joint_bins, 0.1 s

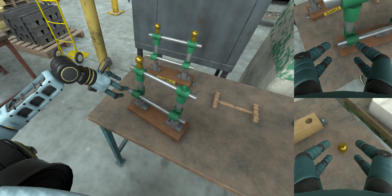R joints 17 39 17 69 18 -51 106, 553 -666 86, 59 -47 -66, -62 -78 0, 51, tips 19 -34 131, 19 33 131, -19 34 131, -19 -33 131. L joints -16 58 22 128 72 -67 80, 469 307 203, 61 -35 -71, -53 -85 -3, 51, tips 19 34 131, 19 -34 131, -19 -33 131, -19 34 131. Torso joints 753. Base. Camera 124 31 611, 61 26 -75, 40 -92 0

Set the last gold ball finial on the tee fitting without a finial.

139 127 123 110 126 138 125 117 128 128 128 128 128 128 128 128 128 128 128 128 128 128 128 128 128 128 128 118 128 128 128 128 128 128 128 128 128 128 128 128 128 128 128 128
